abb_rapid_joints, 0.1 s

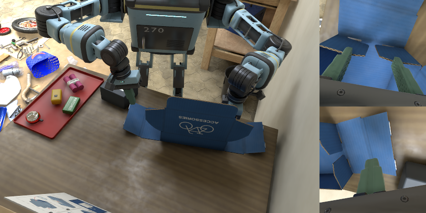R joints 127 38 -95 101 -81 72 -109, 535 -116 112, 12 28 -95, -12 -95 -30, 0. L joints 110 37 -73 82 82 -101 125, 588 245 87, 1 -1 -100, 99 -14 1, 68. Torso joints 395. Base. Camera 1291 -36 906, -68 2 -73, -2 100 5
T_ROB_R: MoveAbsJ [127.1,37.9,-95.1,100.9,-81.2,71.6,-109.4], vmax, fine, tool0;
T_ROB_R: g_MoveTo 0.0;
T_ROB_L: MoveAbsJ [110.1,37.4,-72.9,82.1,82.1,-100.7,125.1], vmax, fine, tool0;
T_ROB_L: g_MoveTo 68.3;
Set_torso [394.8];
Set_base [0.0,0.0,0.0];

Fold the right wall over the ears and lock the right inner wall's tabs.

T_ROB_R: MoveAbsJ [122.6,43.1,-94.5,100.5,-78.7,70.4,-116.2], vmax, fine, tool0;
T_ROB_R: g_MoveTo 0.4;
T_ROB_L: MoveAbsJ [109.1,37.4,-73.5,81.6,81.8,-100.1,124.5], vmax, fine, tool0;
T_ROB_L: g_MoveTo 70.0;
